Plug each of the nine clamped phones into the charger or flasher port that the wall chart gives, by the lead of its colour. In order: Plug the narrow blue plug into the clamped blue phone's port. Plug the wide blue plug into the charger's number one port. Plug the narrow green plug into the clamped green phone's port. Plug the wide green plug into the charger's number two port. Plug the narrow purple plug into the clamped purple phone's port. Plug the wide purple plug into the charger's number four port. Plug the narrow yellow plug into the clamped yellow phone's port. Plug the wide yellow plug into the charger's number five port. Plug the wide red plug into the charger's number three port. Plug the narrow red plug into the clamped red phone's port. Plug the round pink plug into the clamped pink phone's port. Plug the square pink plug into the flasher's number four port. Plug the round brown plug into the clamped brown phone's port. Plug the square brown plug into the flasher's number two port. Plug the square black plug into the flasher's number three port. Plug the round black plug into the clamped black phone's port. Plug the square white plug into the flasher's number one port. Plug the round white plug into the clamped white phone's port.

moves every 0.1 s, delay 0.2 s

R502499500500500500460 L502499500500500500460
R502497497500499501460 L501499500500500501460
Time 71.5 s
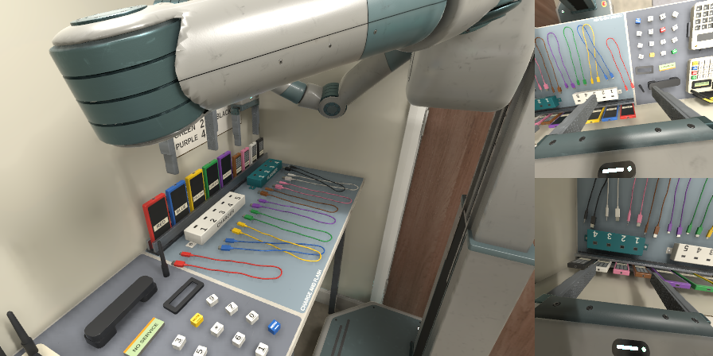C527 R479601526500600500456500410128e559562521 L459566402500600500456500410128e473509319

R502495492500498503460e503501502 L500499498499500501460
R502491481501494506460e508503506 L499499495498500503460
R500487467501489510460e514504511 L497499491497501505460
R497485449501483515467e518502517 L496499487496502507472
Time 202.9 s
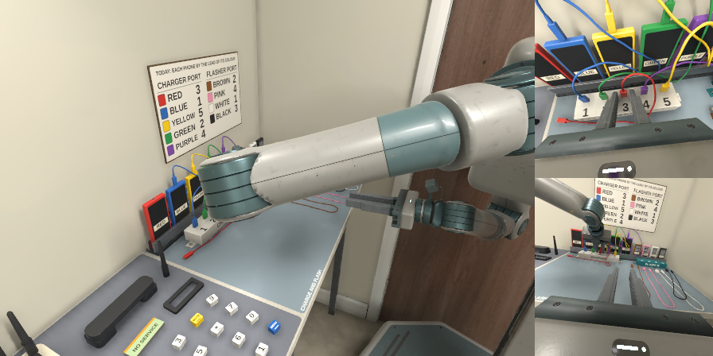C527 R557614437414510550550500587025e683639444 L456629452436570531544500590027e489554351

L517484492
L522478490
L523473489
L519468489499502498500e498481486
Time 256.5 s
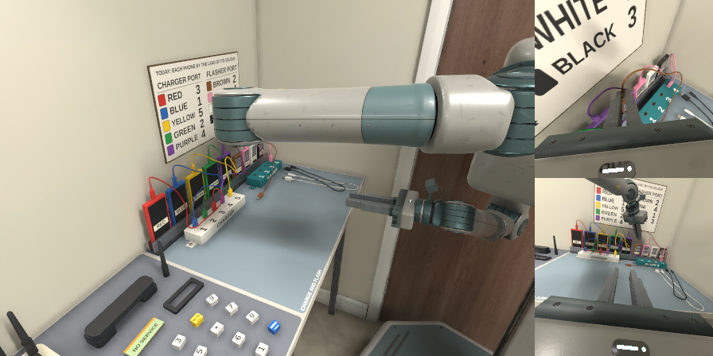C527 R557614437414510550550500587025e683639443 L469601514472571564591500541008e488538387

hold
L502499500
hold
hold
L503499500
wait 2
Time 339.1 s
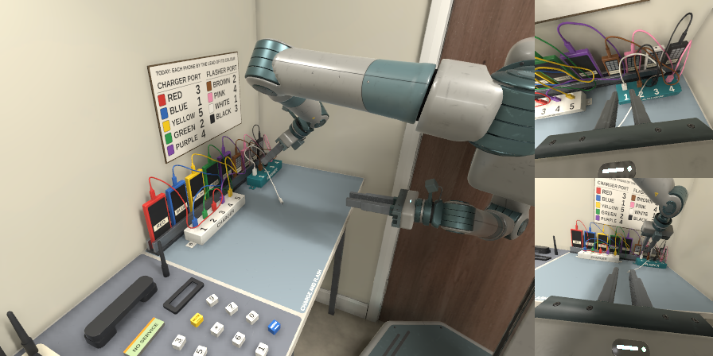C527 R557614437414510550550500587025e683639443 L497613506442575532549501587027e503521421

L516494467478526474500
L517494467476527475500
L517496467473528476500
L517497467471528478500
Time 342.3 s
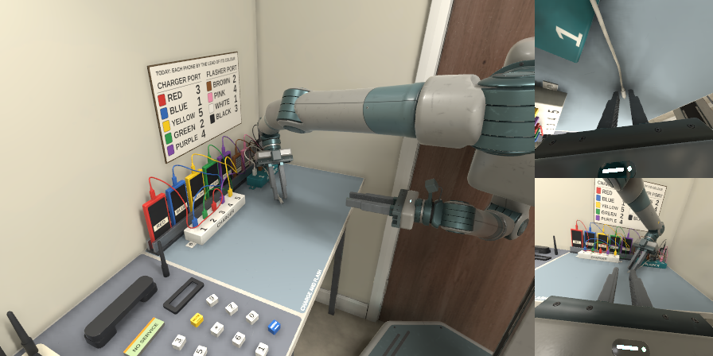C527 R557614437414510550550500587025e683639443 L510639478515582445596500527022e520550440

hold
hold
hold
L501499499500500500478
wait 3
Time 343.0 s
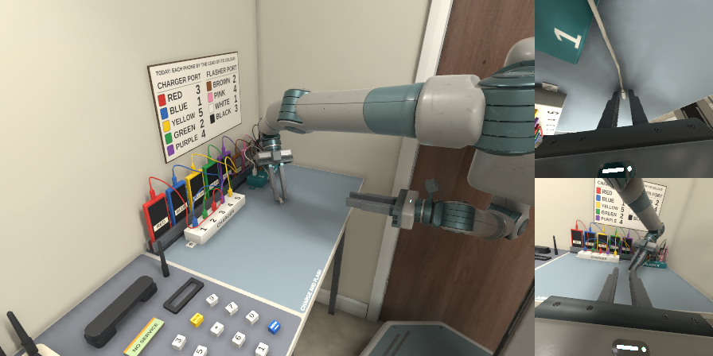C527 R557614437414510550550500587025e683639443 L510640478515582445596500527013e521550440

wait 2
L501497499
L501492499
L501483499
L501473499
L501463499
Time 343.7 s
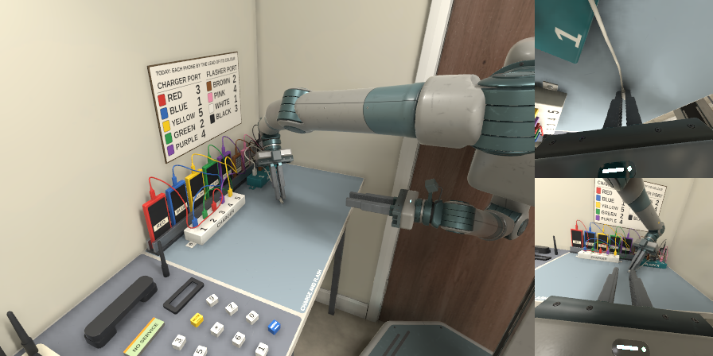C527 R557614437414510550550500587025e683639443 L510639478515582445596500527009e521550440

L501456499
L501448499
L501440499
L501433499e493456494
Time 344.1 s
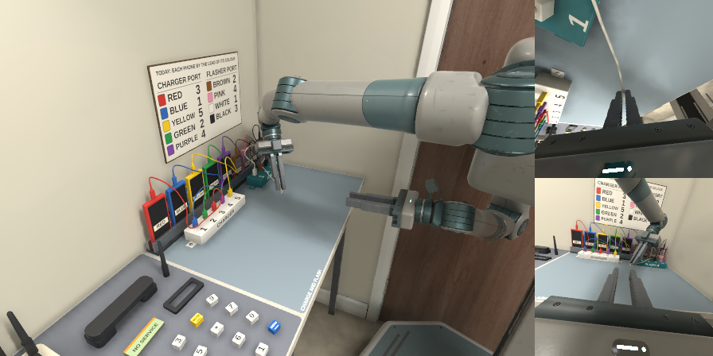C527 R557614437414510550550500587025e683639443 L510628478515582445596500527009e517542438

L501428499500500500500
L501426504504499501500
L502428511509499502500
L502436522518498505500
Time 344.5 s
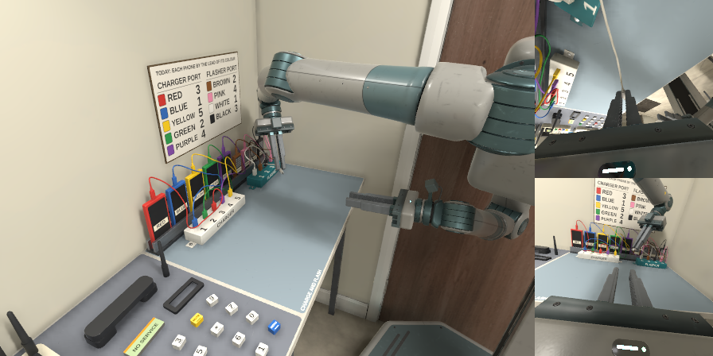C527 R557614437414510550550500587025e683638443 L510607478515582445596501527009e513528435

L502449534527497507500
L500466545535496510500
L497481553540496511500
L492493558542496512500
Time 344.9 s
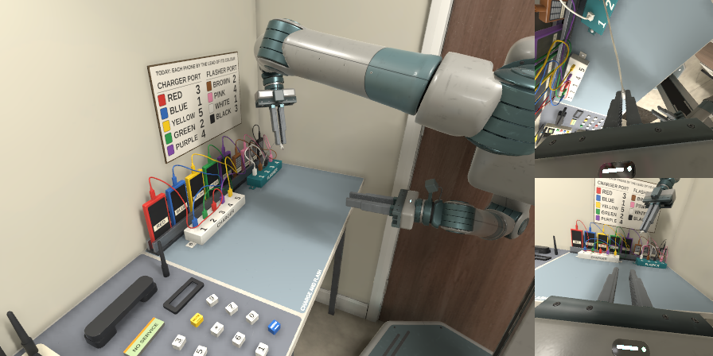C527 R557614437414510550550500587025e683638443 L510588485510592463596501529009e510512428

L487499561544496513500e481489464
L480502564544496514500
L473502566545496515500
L467502567545496516500
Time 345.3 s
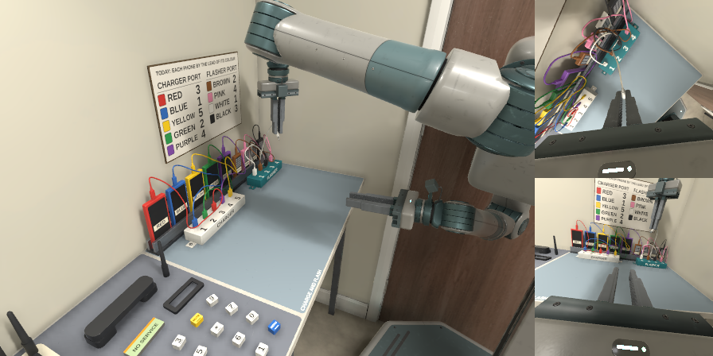C527 R557614437414510550550500587025e683638443 L506586504496600507594501534009e504504417

L461502569545496516500
L460503566542497516500e491529497
L462504561537498515500e493540503
L468507549530499512500e494546505
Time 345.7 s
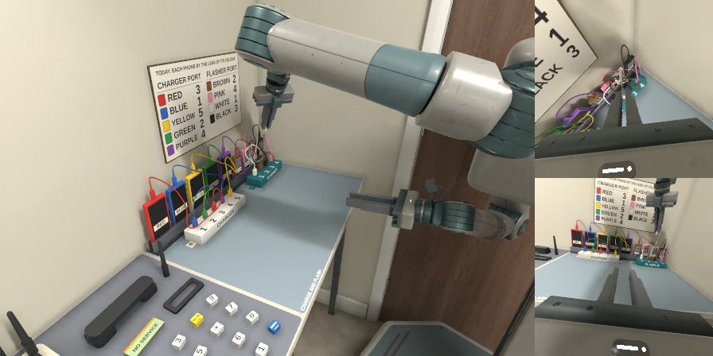C527 R557614437414510550550500587025e683639443 L495587525478584550592501539008e500506410

L478512535522499509500e495549505
L486518522514499506500e497545505
L492525513e500537506
L496529508e502531507
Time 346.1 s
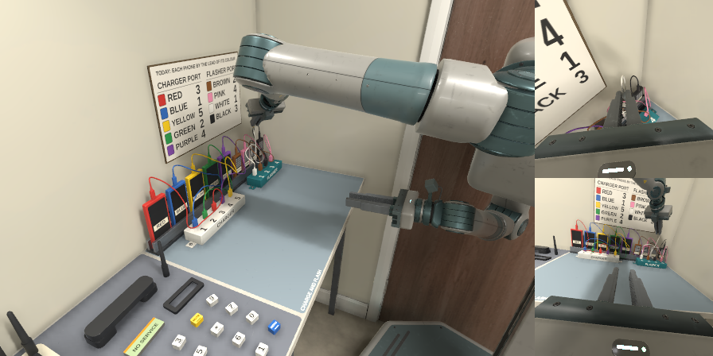C527 R557614437414510550550500587025e683639443 L485589540468561573591500541008e498518411

L498529505e503527508
L500525503e503521507
L501518502
L501511501
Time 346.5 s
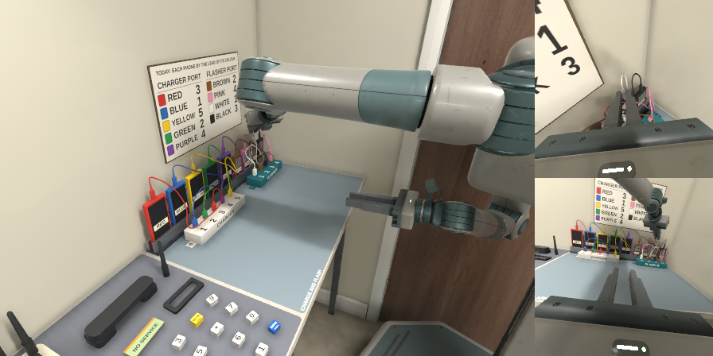C527 R557614437414510550550500587025e683639443 L483598543466557575591500541008e498528413

hold
hold
L501499500
hold
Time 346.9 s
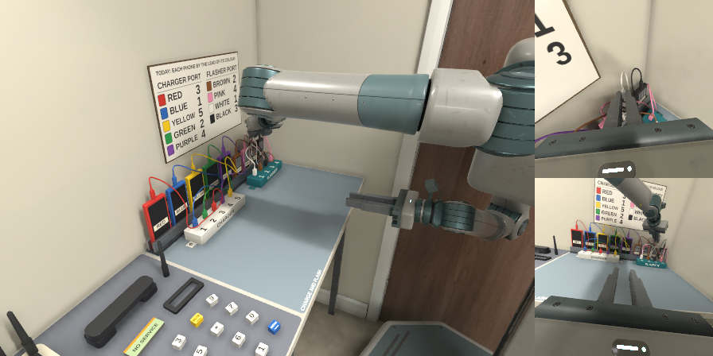C527 R557614437414510550550500587025e683639443 L483602543466557575591500541008e498532414

hold
L501500501
L501501501501501500500
L501503501
L501504500
L502503499
hold
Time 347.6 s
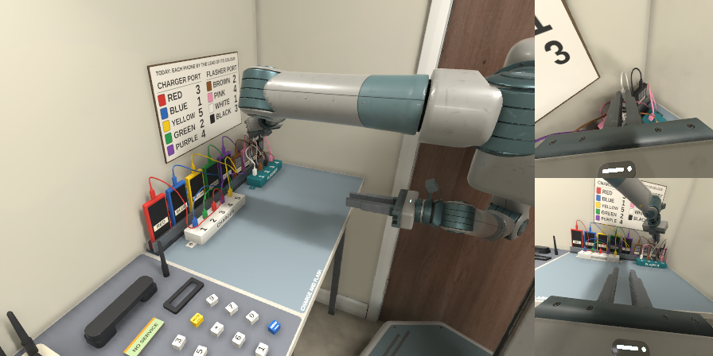C527 R557614437414510550550500587025e683639443 L483603544466557575591500541008e498533414

L503500498
hold
L502500499
L501501500
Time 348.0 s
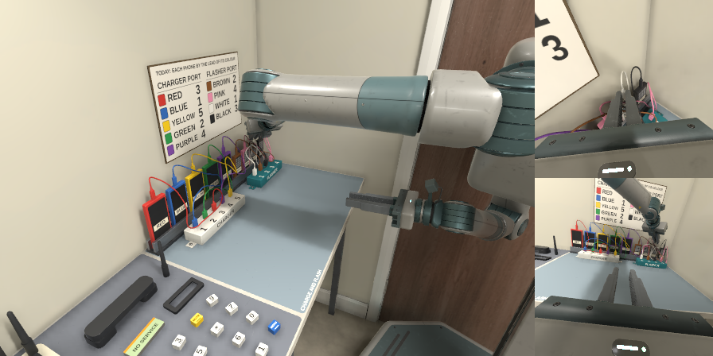C527 R557614437414510550550500587025e683639443 L483604544467556576591500540008e498534414

L501504500
L502505500
L502504500
hold
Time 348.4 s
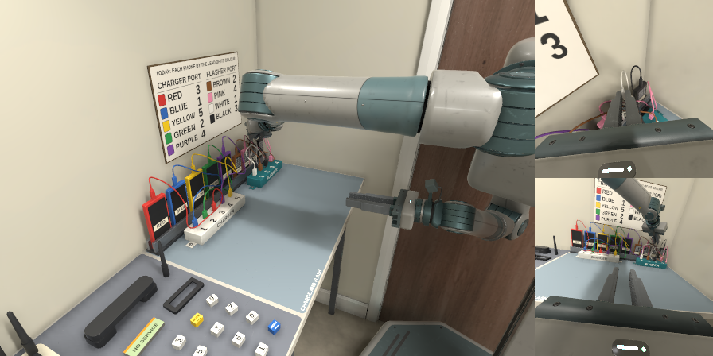C527 R557614437414510550550500587025e683639443 L483604543467557576591500540008e498535413

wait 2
L501502500499500500500
L501504500499500499500
L501506500
L501509500
